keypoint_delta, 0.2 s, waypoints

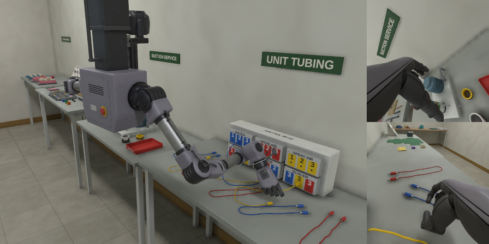R 434 685 1098, 49 87 12, 1 13 -99, 9, tips 16 30 108, 22 64 110, 5 44 74, -11 40 67, -27 37 59. L -342 431 1938, -18 94 30, -59 14 -79, 96, tips 15 12 123, 26 -105 124, 5 -106 125, -16 -106 122, -40 -102 103. Base. Camera 730, 0 31 95, 100 -1 0

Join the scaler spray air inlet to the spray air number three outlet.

R464502473491510482483508474t500500500i500500500m500500499r500500500l499500500 L500500500500500500500500500 B500500500
